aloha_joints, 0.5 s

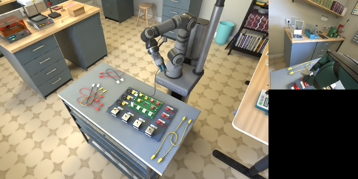R joints 36 -15 19 107 51 84 -48, 366 80 1152, -26 39 -89, 81 58 2, 5, tips 17 27 104, 13 51 105, 6 37 52. Torso joints 510. Base. Camera 1006 405 1758, -51 -45 -73, -62 78 -5
[0.628, -0.254, 0.330, 1.863, 0.882, 1.470, -0.839, 0.06, 0.017, 0.027, 0.104, 0.013, 0.051, 0.105, 0.006, 0.037, 0.052, 0.510, 0.000, 0.000, 0.000]

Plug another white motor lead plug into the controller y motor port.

[0.657, -0.298, 0.273, 1.568, 0.889, 1.591, -0.507, 0.00, 0.017, 0.047, 0.097, 0.016, 0.032, 0.097, 0.006, 0.038, 0.052, 0.510, 0.000, 0.000, 0.000]
